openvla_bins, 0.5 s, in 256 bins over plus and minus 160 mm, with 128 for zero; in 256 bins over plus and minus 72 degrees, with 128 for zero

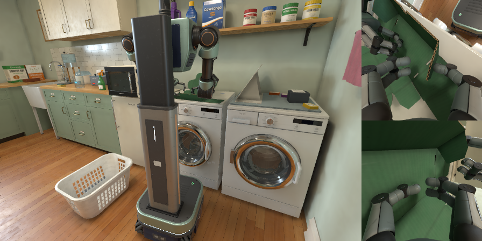R 115 -217 1486, -63 48 62, -57 -82 5, 8, tips 0 -11 127, 12 15 131, -12 14 130. L 9 -249 1493, 61 79 5, -79 60 8, 41, tips 0 30 130, 12 -28 131, -12 -28 131. Base. Camera 1195, -3 -94 -35

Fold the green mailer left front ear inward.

128 128 128 128 128 128 40 128 125 129 128 128 128 128 128 128 157 136 99 155 185 114 78 128 127 128 128 128 128 128 128 128 128 128 128
